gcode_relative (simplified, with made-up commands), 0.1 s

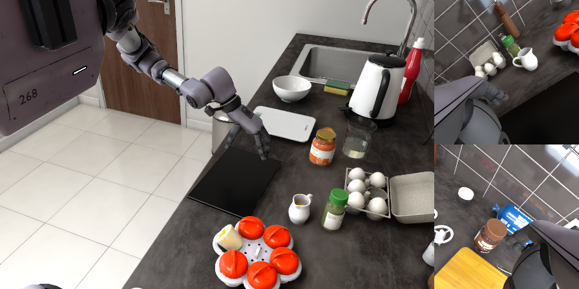R 487 -386 214, 0 0 -100, 100 0 0, 96, tips 15 -12 123, 26 105 124, 5 106 125, -16 106 122, -40 102 103. L 346 373 99, 0 0 -100, -100 0 0, 96, tips 15 12 123, 26 -105 124, 5 -106 125, -16 -106 122, -40 -102 103. Base. Camera 546 -404 673, -29 77 -57, 93 37 2

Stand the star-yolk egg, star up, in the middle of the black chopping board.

T1 G91 G1 X0.0 Y0.1 Z0.1
